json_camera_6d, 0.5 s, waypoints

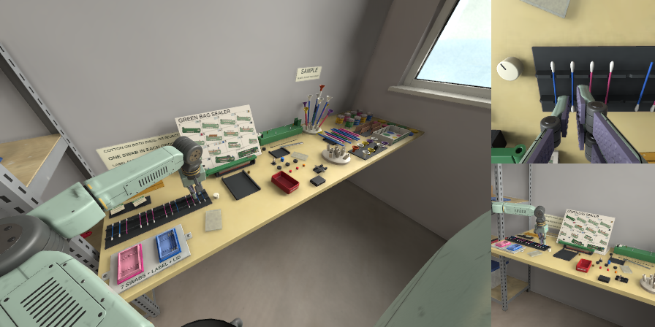R -210 120 692, -12 66 74, -86 30 -41, 8. Base. Camera 556, 0 -80 -59
{"arm": {"position": [-0.210, 0.120, 0.692], "rotation": [0.492, 0.689, -0.532, -0.862, 0.300, -0.408], "gripper": 0.008}, "base": [0.000, 0.000, 0.000]}

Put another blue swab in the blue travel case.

{"arm": {"position": [-0.210, 0.132, 0.701], "rotation": [0.491, 0.692, -0.529, -0.863, 0.301, -0.406], "gripper": 0.009}, "base": [0.000, 0.000, 0.000]}
